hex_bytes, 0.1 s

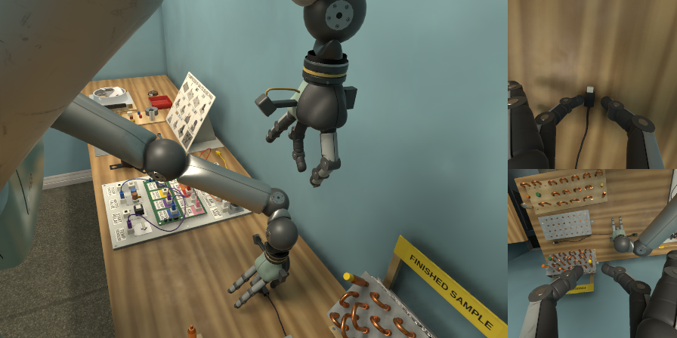R 103 285 464, 0 100 0, -38 0 93, 27, tips 0 -23 145, 23 103 129, 0 21 147, -23 103 129. L 74 782 635, -8 99 14, 89 1 46, 25, tips 0 22 145, 23 -101 131, 0 -20 147, -23 -103 129. Base. Camera 807, 3 53 85, 100 -5 0

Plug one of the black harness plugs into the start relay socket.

800800800800800800C9B8008008008008008008008008008008008007F6809831800800800CC7800800800800800800800800800800800800800800800
